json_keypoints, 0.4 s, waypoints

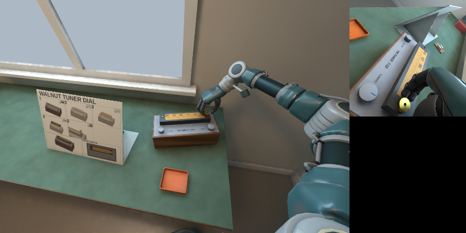R 550 -302 954, -1 -1 -100, 14 99 -1, 29, tips 15 25 124, 24 69 125, 7 69 125, -10 40 63, -22 39 56. Base. Camera 131 -26 1432, 66 -17 -73, -26 -97 0
{"arm": {"points": [550.6, -301.4, 1074.5, 546.3, -326.5, 954.6, 553.5, -277.8, 954.3], "thumb": [14.9, 24.6, 124.3], "index": [23.8, 69.0, 125.3], "middle": [6.9, 68.7, 124.9], "ring": [-9.6, 40.3, 63.0], "little": [-21.8, 39.3, 56.2]}, "base": [0.0, 0.0, 0.000]}

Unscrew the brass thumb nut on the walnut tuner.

{"arm": {"points": [548.5, -301.0, 1074.7, 528.7, -316.3, 954.8, 568.3, -286.2, 954.7], "thumb": [15.1, 24.6, 124.5], "index": [23.4, 69.6, 125.2], "middle": [5.9, 69.7, 124.9], "ring": [-9.6, 40.2, 65.4], "little": [-21.4, 39.3, 58.7]}, "base": [0.0, 0.1, 0.000]}
